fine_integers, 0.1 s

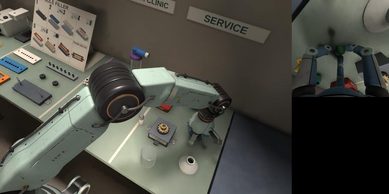R 514 -285 841, 0 0 -100, -54 84 0, 28, tips 0 -23 145, 19 10 145, -19 11 145. Base. Camera 40 -324 1526, 56 36 -75, 61 -79 8
51382,-28485,84106,-8907,30102,-49,2806,0,-2326,14536,1850,1047,14508,-1875,1066,14512,0,0,0

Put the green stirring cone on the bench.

51089,-28116,87319,-7909,30381,-52,4436,0,-2932,14714,2575,1508,14751,-2548,1476,14754,14,-10,0
